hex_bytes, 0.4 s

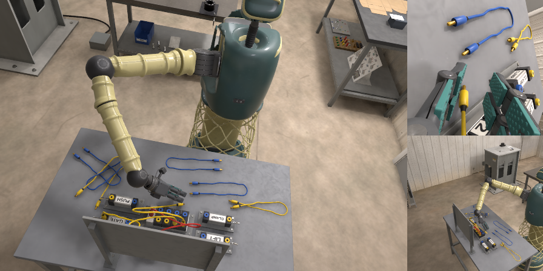R 27 1235 597, 77 64 0, 50 -60 -62, 36. Base. Camera 1299, 9 79 61, 99 -11 0

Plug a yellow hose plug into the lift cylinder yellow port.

7AE8C685CB07617ACBBCB801800800
